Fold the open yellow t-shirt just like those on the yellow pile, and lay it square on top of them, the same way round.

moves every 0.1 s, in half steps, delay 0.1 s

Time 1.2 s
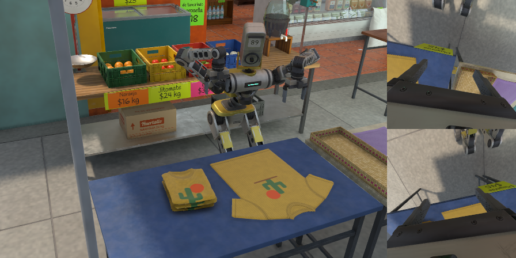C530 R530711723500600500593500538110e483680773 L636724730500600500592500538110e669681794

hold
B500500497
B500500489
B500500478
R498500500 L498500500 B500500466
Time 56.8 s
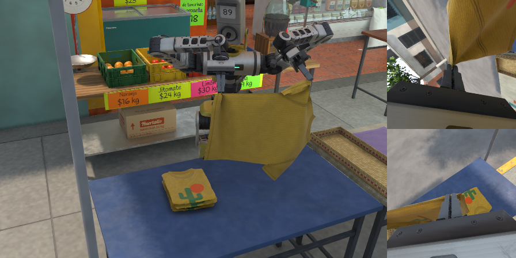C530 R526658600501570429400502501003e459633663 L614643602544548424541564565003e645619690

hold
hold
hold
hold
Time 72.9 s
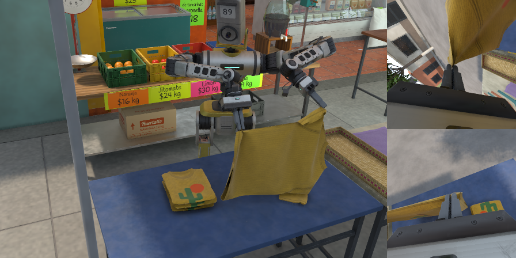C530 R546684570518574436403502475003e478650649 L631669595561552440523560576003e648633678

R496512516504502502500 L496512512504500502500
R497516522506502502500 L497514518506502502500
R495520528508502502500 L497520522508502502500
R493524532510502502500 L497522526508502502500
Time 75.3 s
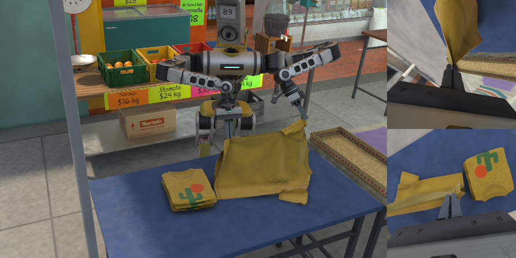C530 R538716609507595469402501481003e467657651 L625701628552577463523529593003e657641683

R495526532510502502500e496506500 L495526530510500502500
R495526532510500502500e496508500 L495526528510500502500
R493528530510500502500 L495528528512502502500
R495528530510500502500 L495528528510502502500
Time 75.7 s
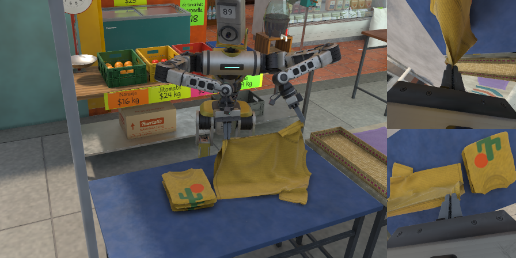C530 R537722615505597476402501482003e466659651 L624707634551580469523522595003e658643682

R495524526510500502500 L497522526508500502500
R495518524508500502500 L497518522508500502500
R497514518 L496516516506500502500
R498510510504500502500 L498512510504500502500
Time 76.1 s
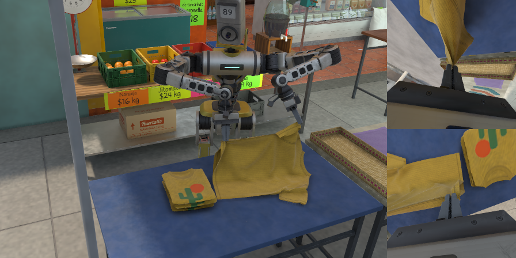C530 R536726620504598482402501482003e465660651 L623711639549583473524517596003e658644682

R500506504 L500506506
hold
hold
hold
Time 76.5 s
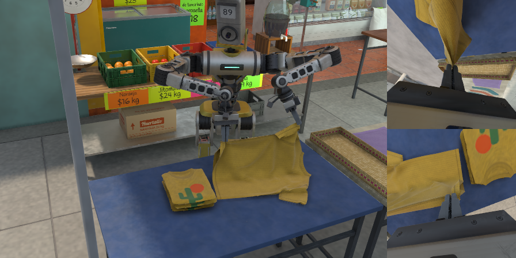C530 R536728622503599483402500482003e466661651 L623713640549584475524515596003e659645682

hold
hold
hold
hold
hold
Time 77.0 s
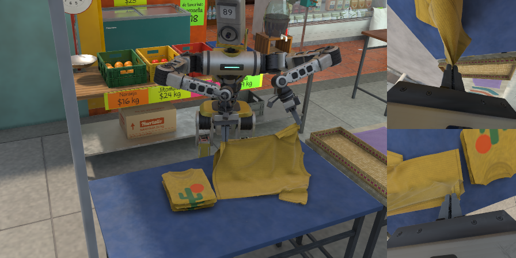C530 R536727622503599483402501482003e466661651 L623713640549584474524516596003e659645682

hold
R498504504500502500500 L498502502502500500500
R498508510502502500500 L498508506
R496514516504502500500 L498512510504502500500e498498498
R495518520506502502500 L496518514506502502500e498498498
R495522524506502502500 L495522518506502502500
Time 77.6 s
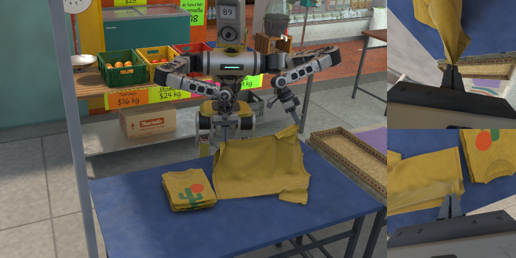C530 R535729624503599485401501484003e465662651 L622714641549584476524514596003e658645682

R495526526506502502500 L495526520508502502500
R493528528508502502500 L495526522508504502500
R493528528508502502500 L495526522508504502500
R495528528508502502500 L495526522508502502500
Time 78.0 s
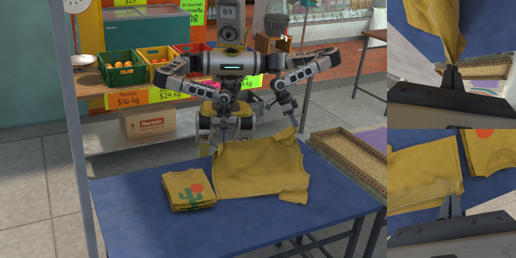C530 R534735630502600490401500486003e464665651 L621720646547586479527509596003e658647681

R495526528508504500500 L495528522510502502500
R495528528508504500500 L495528522510502500500e502522490
R493528528508502502500 L495528522508504500500e508528494
R493528528508502502500 L495528522508502502500e504526494
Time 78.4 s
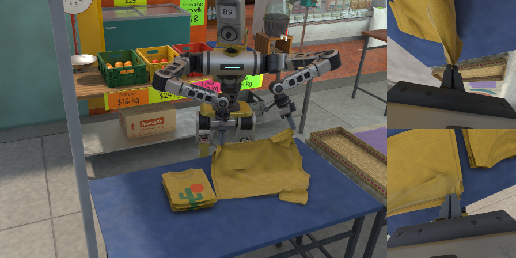C530 R533740635501600495401501488003e463668651 L620725650546587484528503596003e658649679

R495528528508502502500 L495528522508502502500
R495530528508502502500 L495528524508502502500
R493532532508500502500 L495530528508500502500
R493534534508500502500 L493530530508500502500
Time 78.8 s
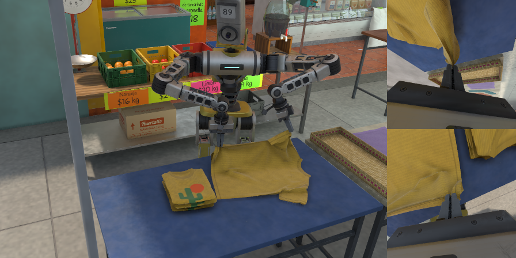C530 R531747641500600501401500489003e463671651 L619731655545589488530498595003e658654678

R493534532508500500500e498516502 L493530528508500502500
R495534530508500500500e500514500 L495532526508500500500e500524490
R495530528508500502500 L495532526508500500500e502532492
R495526524508500502500 L495528522508500502500e502530496
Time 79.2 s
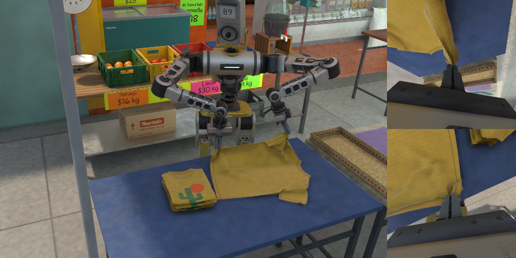C530 R530755649499600508401500489003e463676651 L617739662544590494530492595003e658660675

R497524518508500502500 L496524514508500502500
R498520508506500500500 L498522504
R500514498504500500500 L502520496504500500500
R500510488 L503516482
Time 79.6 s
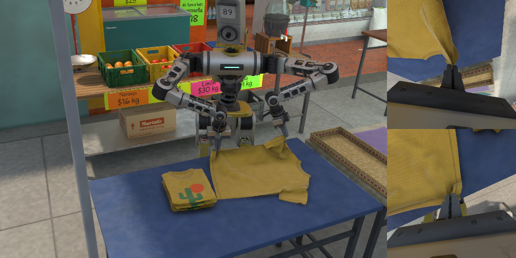C530 R529760652498599513401500489003e463679652 L617744664543590498530488595003e657663674

R503508482 L505514468
R505508478 L505514460
R503508476 L507514456
R503508476 L507514458498500500500
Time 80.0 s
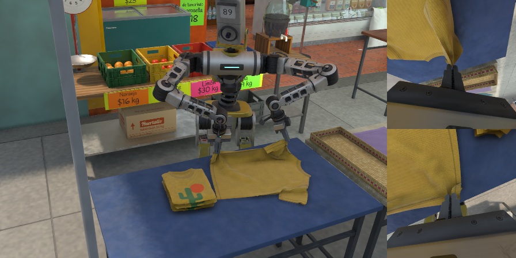C530 R530761649498599513401500489003e465680651 L618747658543590499529487595003e656664673

R503508478498500500500 L507516462
R503510480496500500500 L505518464496500500500
R503510482496500500500 L505520466496500500500
R504512484496500498500 L505522468496500500500e498524496
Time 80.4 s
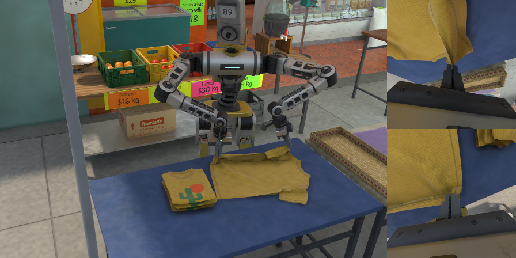C530 R530763644498599512401499489003e466681651 L619750650543590498529488595003e655665671

R504512484494500498500 L505524468494500500500e500526498
R502512486494500500500 L505526470
R502514486496500500500 L505526470494502498500
R502514486496500498500 L503526472
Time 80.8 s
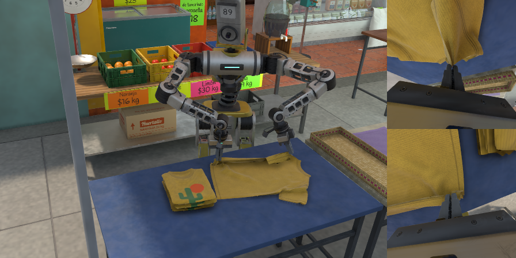C530 R531766640499600509401500489003e467682651 L620756643543590495529491595003e654670670

R502514488494500498500 L503530478496500500500
R502514490494500500500 L503530478494500500500
R502514490494500500500 L503532480494500500500
R502516490494500500500 L503532482494500498500
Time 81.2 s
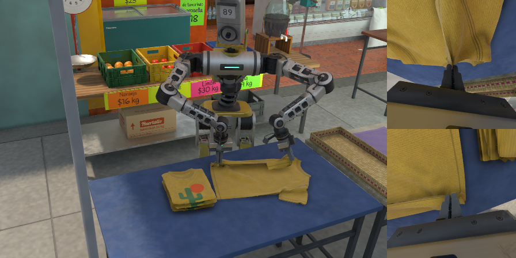C530 R532769638499600504401500489003e469684651 L621763637544589491530495595003e651674668

R502516490494500498500 L502534484494500498500
R502516492 L502530486494500500500
R502514494496500500500 L502526490496500500500
R502510496 L500520492
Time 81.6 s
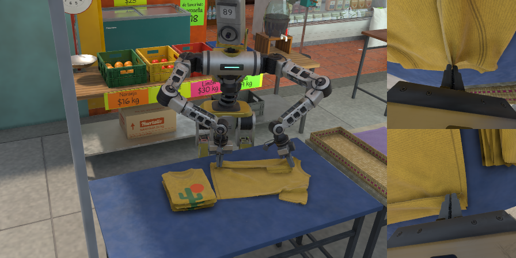C530 R532772636500600501401500489003e469685651 L622769634545589488529498596003e649677666

R500506496498500500500 L500516494498500500500
hold
hold
hold
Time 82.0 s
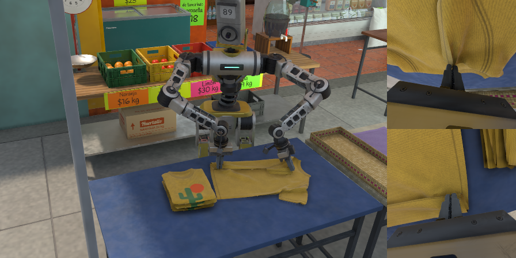C530 R532774635500600500401500489003e470686651 L622772633545588486529500596003e648679666

hold
R500506502 L500506502
R500512504 L502512502
R500514504 L502516502
R498514504 L502516502
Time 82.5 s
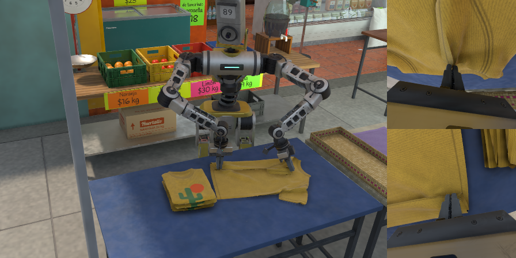C530 R532775635500600500401500489003e470687651 L622774633545588487529500596003e648680666

R498514506500498500500 L502514502
R498512504 L502514502498500500500
R500508502
hold
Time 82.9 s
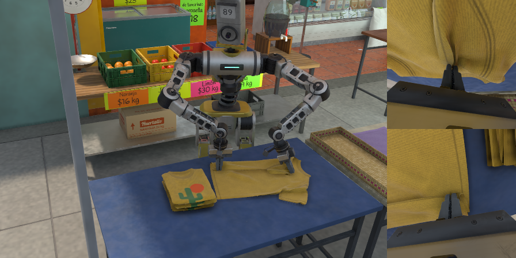C530 R532777636500600499401500488003e470688651 L622777633545588486529501596003e647682666

hold
hold
R496504502502500500510 L500504498502500500510
R494504502502500500516 L498504496502500500515
R492504500 L498502494
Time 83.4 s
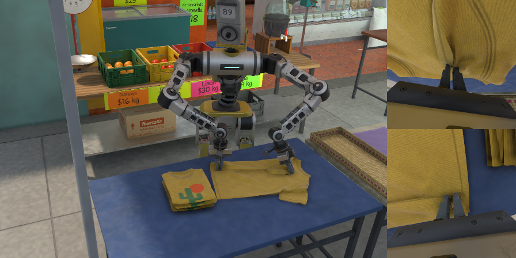C530 R531778636500600500401500488018e470688651 L622777633545588486529500596017e647682665

R492504498500500500507 L498502494500500500507
R490504498 L498502494
R490504498500500500507 L498502494500500500506
R490504498 L498502492
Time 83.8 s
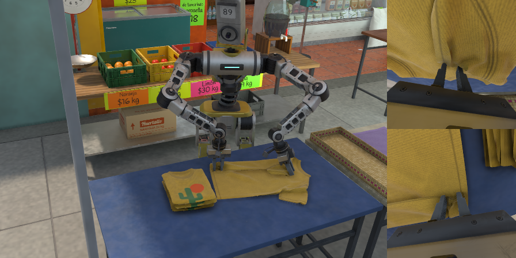C530 R530778636501600500401501488031e468688652 L622777632545588486529500596030e646682665

R490504498500500500507 L498502492500500500506
R490504498 L496502492
R490504498500500502507e500492498 L496502492500500500506
R490504498 L498502492
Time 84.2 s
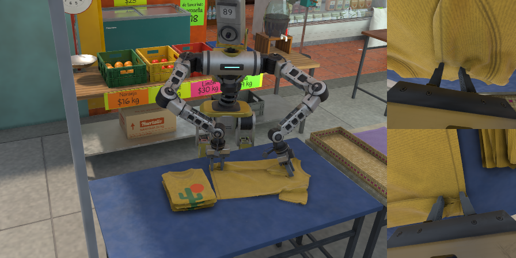C530 R529778636501600500401501488043e467688652 L621777631546588486529500596041e646682665

R490504498 L498502492
hold
R496502498 L498500494
R498496498 L498494498
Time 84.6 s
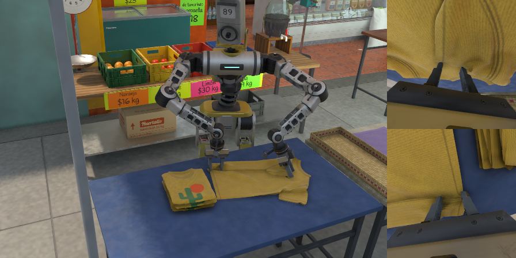C530 R528778636500600500401500488044e467687652 L621777630546588486529500596041e645682664

R498488500 L500486498
R498474500 L500472498
R500462500 L500462500
R500452498 L500452500
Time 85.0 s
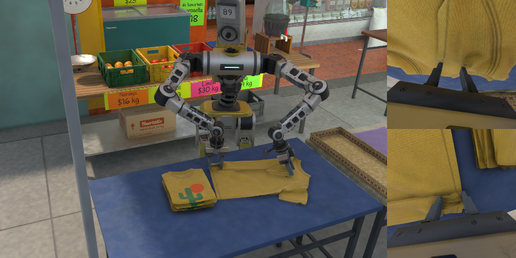C530 R527774636500600500401500488044e466685652 L621772630545588486529500596042e646680664

R500446500 L500446500
R500442500 L500442500
R502446500 L500446500e510466506
R500466500 L500468500
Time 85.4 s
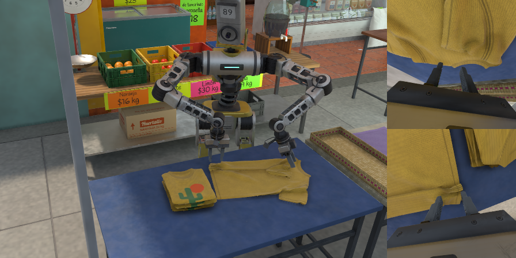C530 R528762636500600500401500488044e463679652 L621761630545588486529500596042e649674666

L502490500500500500500
hold
L500500500
hold
L496502506
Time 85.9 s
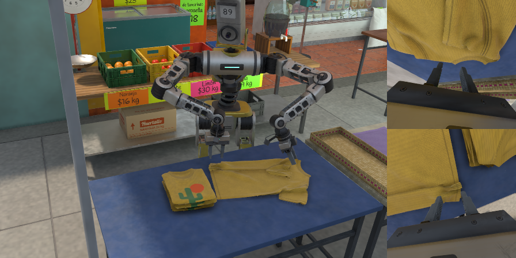C530 R527759636500600500401500488044e463677652 L621758630545588486529500596042e650671667

L494502514
L491504522
L489508530
L485512536
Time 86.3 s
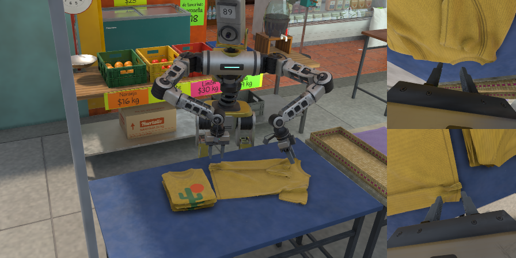C530 R527759636500600500401500488044e463677652 L620759634545588486529500596042e650672667

L485514538
L485516536
L487518534
L489518530
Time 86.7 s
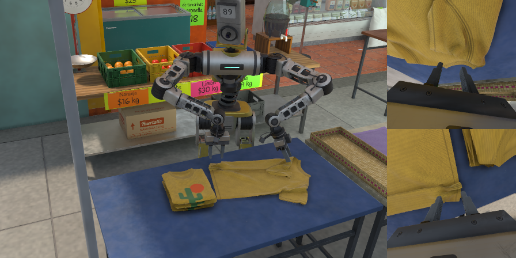C530 R527759636500600500401500488044e463677652 L616762641545588486529500596042e650675667

L491520524
L493522518
L494522514
L498524510
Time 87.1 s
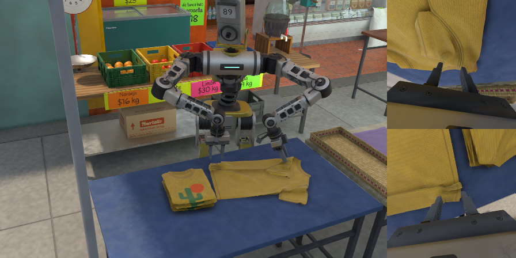C530 R527759636500600500401500488044e463677652 L615766646545588486529500596042e649677666

L504528506
L510532506
L514534508
L520528507e517526520
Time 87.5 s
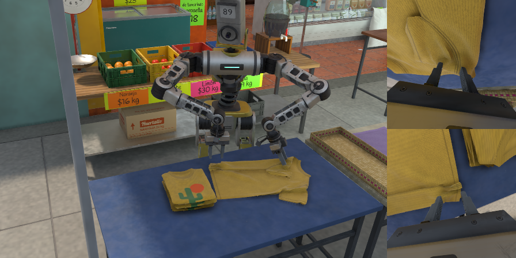C530 R527759636500600500401500488044e463677652 L616772648545588486529500596042e648682667

L526522509
L532514511
L534504509
L530496505
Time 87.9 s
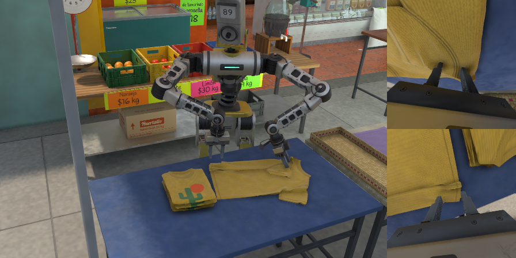C530 R527759636500600500401500488044e463677652 L621776650545588486529500596041e653684672

L520490501
L512482498
L506474496
L502474496
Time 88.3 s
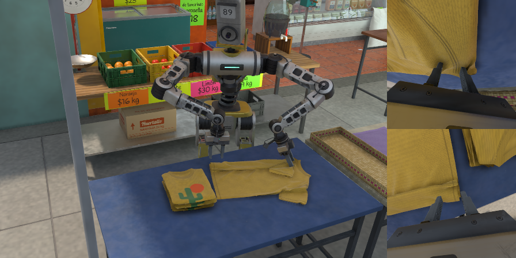C530 R527759636500600500401500488044e463677652 L625774650545588486529500596042e656682674

L502480498
hold
L500498500
hold
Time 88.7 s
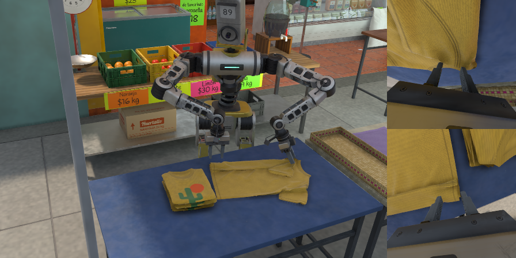C530 R527759636500600500401500488044e463677652 L626770650545588486529500596042e657680675

hold
R502500494 L500496494500496502500
R504500488498500500500 L500490486498492506500
R503500480496500498500 L499486476496486508500
R505500472496500498500 L499482470494480510500
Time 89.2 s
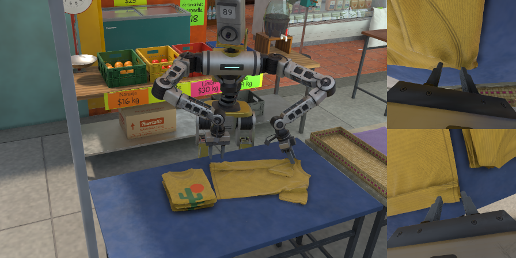C530 R528759634500600499401500488044e463677651 L626769648543589487525502597042e658679675

R505502466496500500500 L499480462492476512500
R507502462494500500500 L501478456492472514500
R507502460494500498500 L501478454492470516500
R507502460494498498500 L497480454492470516500
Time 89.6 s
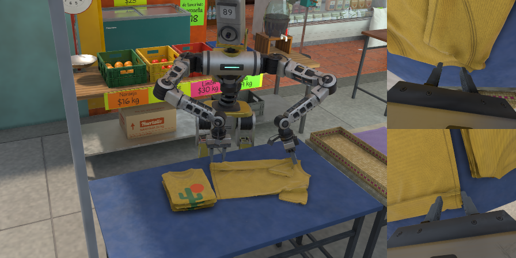C530 R529760626501600495401500488044e466678651 L626764639537592490506508599042e659677677

R507504460494498498500e518498493 L497484454492470516500
R509504460494500498500 L497486452492470516500
R507504462494500500500 L497488452490470516500
R507504462494500500500 L497492452490472516500
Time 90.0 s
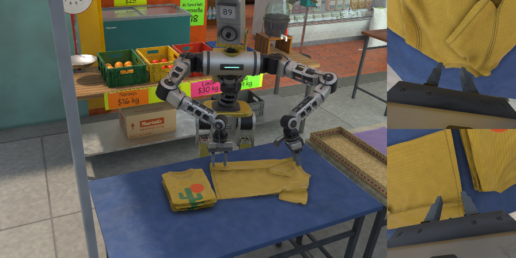C530 R531760619502600492401501488044e468678650 L625761631529595492485513598042e659676676

R507504462492498498500 L495496452492472516500
R507504462492498498500 L495498450492470516500
R507506464494500498500 L495500450490470514500
R507506464494500498500 L497502450490470514500e486502484
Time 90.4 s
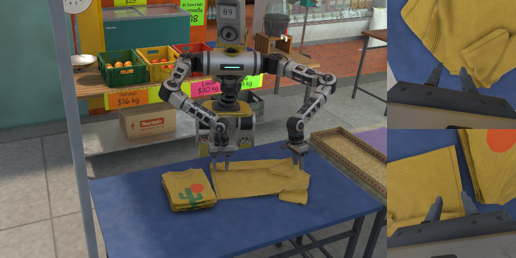C530 R532761611503599487401501487044e472679649 L624760620519598491462515591042e657677675

R505508464494500500500 L495504452492472516500
R507508464494500500500 L495504450492472516500
R507510464494500498500 L493508450492470516500
R507510464494498498500 L492508448490470516500
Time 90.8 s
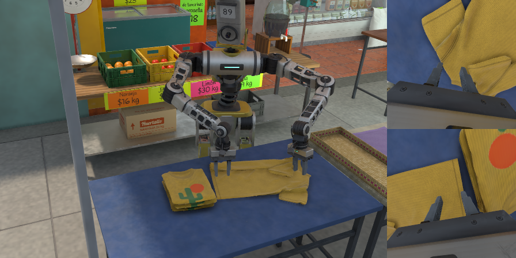C530 R534763603503598483401501487044e476681648 L623761610510599489442515580042e654678671

R505512464494498498500 L493510450490470516500
R505514464492500500500 L492510448490470516500
R505514466492500500500 L492514448492470514500
R505514466494500498500 L492516448492472514500
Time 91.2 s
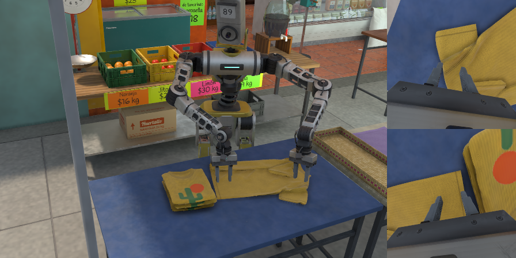C530 R535766594504597478401501486044e482685648 L622763597500598483422511561042e648683667

R505514466494500498500 L492518448490472516500
R507514466494498498500 L492520448490470516500
R505514472494498500500 L493520454492474514500
R505512476494500500500 L493516460494478510500
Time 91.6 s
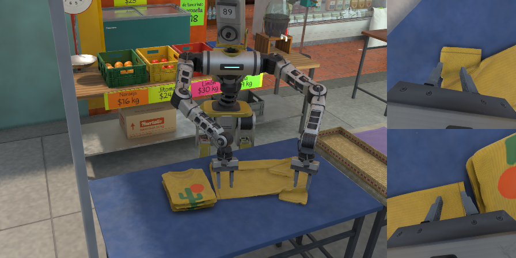C530 R536769587505596474401501485044e487688649 L620767586493597476409504542042e641688663

R503510482 L495514470494484508500
R504508488498500498500 L495510480496490506500
L498506490498494502500
R500500498
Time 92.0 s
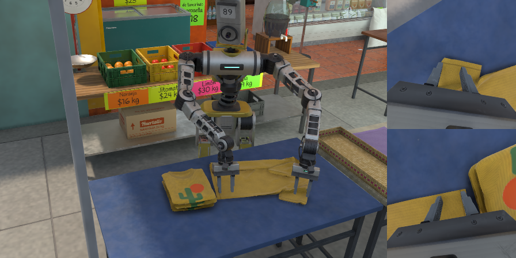C530 R537771584505596472401501485044e490690649 L619770581490596473406500533042e637691661

hold
hold
R500506498 L498508502
R500512498500500502500 L494516502
